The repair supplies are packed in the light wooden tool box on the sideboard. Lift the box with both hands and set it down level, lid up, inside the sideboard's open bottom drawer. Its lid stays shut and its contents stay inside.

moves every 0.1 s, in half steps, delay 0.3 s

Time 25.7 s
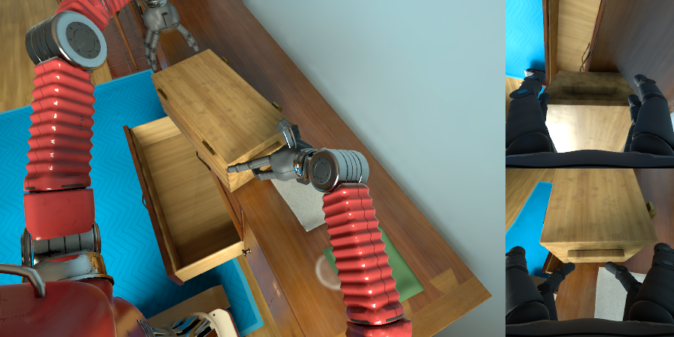C559 R510638347452565559578500563126t518403634i518596634m482533646r482467646e544617233 L438638440507599492577500564126t518574646i518426647m482426646r482574647e417579364

R496502514499500498500 L502516499496500497500
R494504519 L502524499494500497500
R492504523499500498500t500501501 L503530496493502495500
R490506523497500499500t500501501 L502532495493502495500
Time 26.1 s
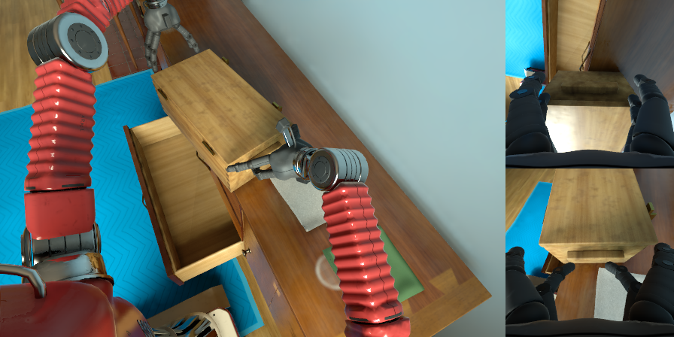C559 R509638348452565559578500563126t518403633i518596634m482533646r482467646e543617233 L438639440508599491577500564126t518574646i518426647m482426646r482574647e417580364

R492506523 L503528494494500494500
R491502518 L503524494
R493500513 L502518495498500496500
R495498507t500499500 L502512495
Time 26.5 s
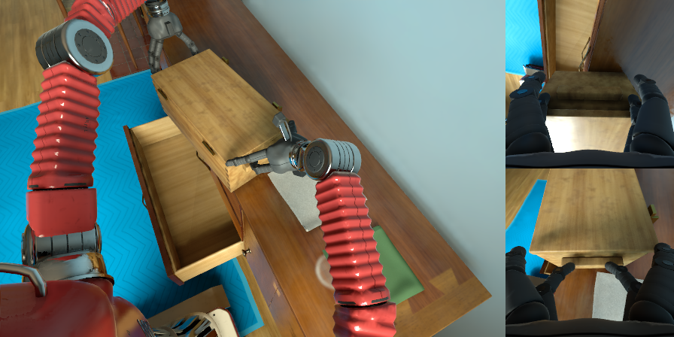C559 R508640353453567557577500563126t518404634i518596634m482533646r482467646e539617238 L439646439511598486578501563126t518574646i518426647m482426646r482574647e417584366

R496498505 L501506497497500499500
Rt500499499
Rt500499499
hold
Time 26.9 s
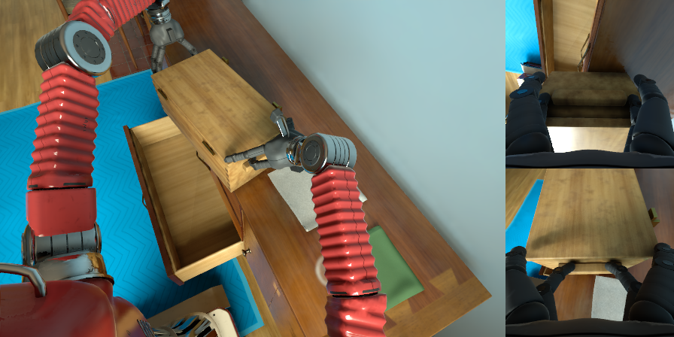C559 R507640356453567558577500563126t518404634i518596634m482533646r482467646e536617241 L440650438513598485578500563126t518574646i518426647m482426646r482574647e416585367

Rm500501501
L499498498t500496500i500504500m500504500r500497499
Rr500501501 Lt500492500i500507500m500507500r500493499
Rm500502501 L499496498t500490500i500510500m500510500r500490500
L499496498t500489500i500510500m500511500r500490500
Lt500492500i500511500m500503500r500497500
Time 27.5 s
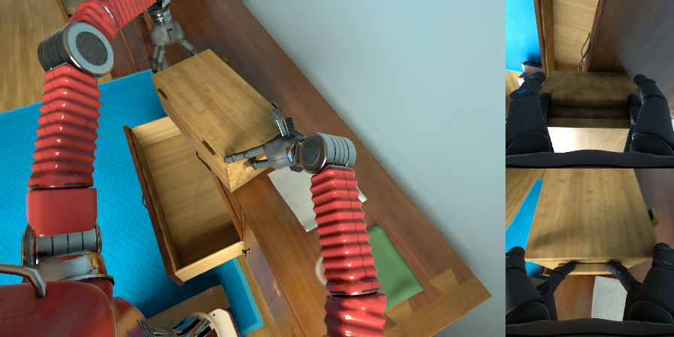C559 R507640356453567558578500563126t518403633i518596634m482532647r482467646e536617241 L440650438513598484578500563126t518573647i518427647m482427647r482573647e417586367

Rr500500499 Lt500493500i500511500m500499500r500501500
R496498502m500502500r500499498 L499496498t500495500i500504500
R495498503 L500496496t500495500i500504500
R492498506m500503499r500499500 L502498495t500500501i500503500m500506501r500494501
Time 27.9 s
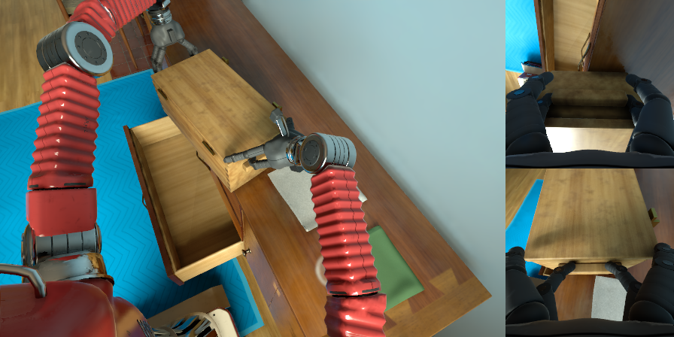C559 R507640356453567558578500563126t518403633i518596634m482533647r482468647e536617241 L440650438512598484578500563105t518560647i518439647m482434646r482566646e416585367

R490498507 L502498495t500495501i500518500m500521503r500479503
Rm500504500r500500501 Lt500484501i500533497m500538502r500461502
R497498499500500500500m500505501r500501502 L498498501t500475499i500542493m500550499r500449499
Rm500504502r500501502 Li500531494r500450499
